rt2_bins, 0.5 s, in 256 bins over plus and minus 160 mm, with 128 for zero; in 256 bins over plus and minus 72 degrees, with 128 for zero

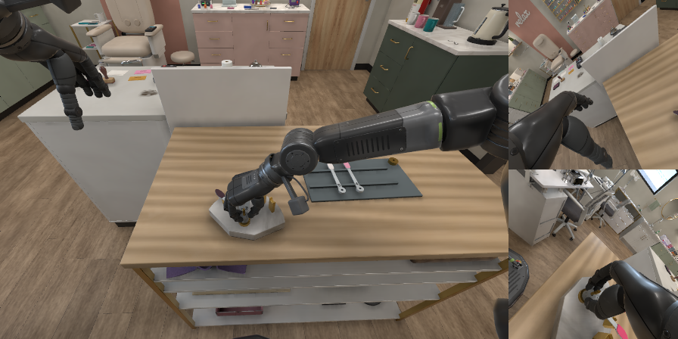R 400 -29 64, 8 0 -100, 4 100 1, 11, tips 15 33 124, 25 58 125, 6 60 125, -10 43 56, -22 42 51. L 499 239 319, 0 0 -100, -100 0 0, 96, tips 15 12 123, 21 -106 124, 4 -106 125, -13 -107 122, -28 -104 102. Camera 99 -10 517, 70 -10 -70, -13 -99 1

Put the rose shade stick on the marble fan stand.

0 128 128 128 128 128 128 207 127 115 131 130 136 130 128 136 130 128 128 128 128 128 128 128 128 128 128 128 128 0 128 128 128 128 128 128 128 128 128 128 128 128 128 128 128
